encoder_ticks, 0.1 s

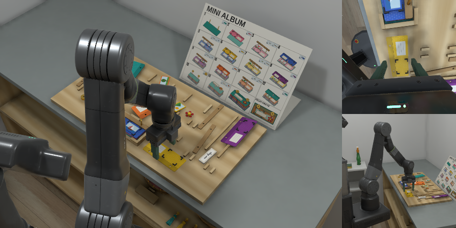R joints -7 27 112 0 41 118, 415 -20 53, 0 0 -100, 93 -36 0, 68. Torso joints 415. Camera -380 -340 1145, 63 24 -74, 35 -94 0
1964,2354,3324,2047,2513,3394,68,415

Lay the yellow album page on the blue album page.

1964,2367,3329,2047,2495,3393,68,415
